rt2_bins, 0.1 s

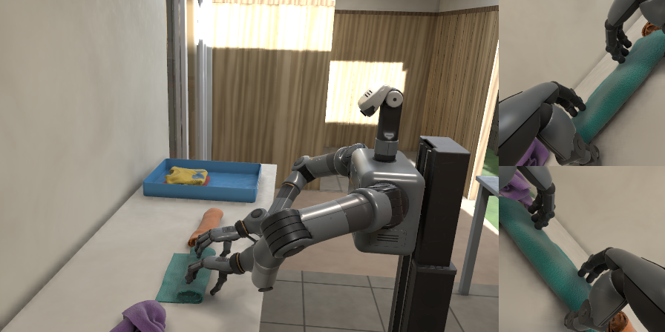R 590 -78 836, 46 2 -89, 84 32 44, 62, tips 16 7 123, 27 86 124, 6 86 124, -16 86 121. L 574 92 835, 45 4 -89, -87 22 -44, 61, tips 17 -9 123, 27 -86 124, 6 -87 124, -16 -86 121. Base. Camera 321 1264 1605, 10 -95 -30, -99 -11 3

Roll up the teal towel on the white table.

0 129 128 127 128 128 128 111 128 131 128 128 126 128 128 128 128 128 126 128 128 128 127 128 129 128 115 128 122 128 127 131 128 128 130 128 128 130 128 128 128 128
